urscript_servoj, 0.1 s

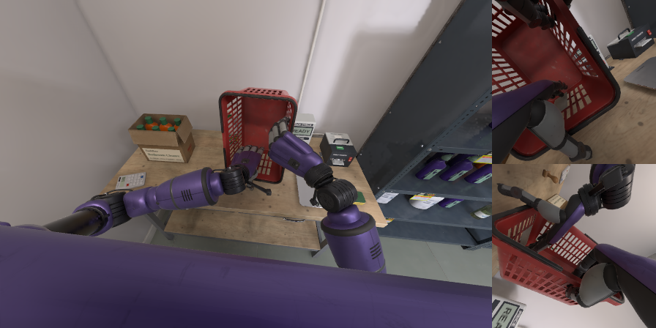R joints 2 9 -23 133 16 -35 -83, 720 -97 1233, 100 -6 -4, 6 98 18, 0, tips 26 66 217, 36 89 218, 6 94 219, -23 98 214, -48 103 191. L joints 40 25 -70 116 -5 -79 69, 700 30 958, 31 -8 -95, -94 12 -31, 168, tips 26 -6 218, 44 -238 184, 6 -236 204, -28 -239 184, -63 -209 157. Torso joints 636. Camera 116 9 1672, 68 8 -73, 11 -99 0
servoj([0.0361, 0.1619, -0.4066, 2.3186, 0.2718, -0.6082, -1.4569]) # right
rq_move(255) # right
set_thumb([0.026, 0.066, 0.217]) # right
set_index([0.036, 0.089, 0.218]) # right
set_middle([0.006, 0.094, 0.219]) # right
set_ring([-0.023, 0.098, 0.214]) # right
set_little([-0.048, 0.103, 0.191]) # right
servoj([0.6950, 0.4408, -1.2218, 2.0251, -0.0817, -1.3873, 1.2029]) # left
rq_move(0) # left
set_thumb([0.026, -0.006, 0.218]) # left
set_index([0.044, -0.238, 0.184]) # left
set_middle([0.006, -0.236, 0.204]) # left
set_ring([-0.028, -0.239, 0.184]) # left
set_little([-0.063, -0.209, 0.157]) # left
set_torso([0.636])

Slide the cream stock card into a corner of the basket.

servoj([0.0249, 0.1604, -0.4044, 2.3130, 0.2803, -0.5647, -1.4541]) # right
set_thumb([0.029, 0.094, 0.207]) # right
set_index([0.036, 0.088, 0.218]) # right
set_middle([0.008, 0.085, 0.216]) # right
set_ring([-0.021, 0.086, 0.208]) # right
set_little([-0.049, 0.101, 0.190]) # right
servoj([0.6987, 0.4374, -1.2135, 2.0244, -0.0557, -1.4020, 1.1975]) # left
set_middle([0.004, -0.236, 0.203]) # left
